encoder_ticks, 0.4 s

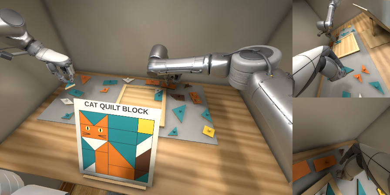R joints 91 23 -92 78 70 -98 135, 733 -43 78, 0 0 -100, 48 -88 0, 11, tips 16 32 134, 16 70 136, 7 47 77, -11 44 71. L joints 95 100 -94 106 138 -62 -60, 524 444 197, -1 1 -100, -30 95 1, 1, tips 16 -37 134, 17 -61 136, 7 -49 68, -11 -46 60. Torso joints 638. Base. Camera 135 16 543, 69 11 -71, 16 -99 0
3080,2308,1003,2938,2845,933,3589,11,16,32,134,16,70,136,7,47,77,-11,44,71,3124,3186,976,3252,3613,1338,1369,1,16,-37,134,17,-61,136,7,-49,68,-11,-46,60,638,0,0,2048

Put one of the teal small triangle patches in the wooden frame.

3049,2412,978,2917,2801,1021,3477,11,15,32,134,16,70,135,7,47,79,-11,44,71,3182,3183,939,3397,3339,1537,1906,0,17,-46,132,19,-52,132,7,-49,67,-11,-46,60,640,0,0,2048
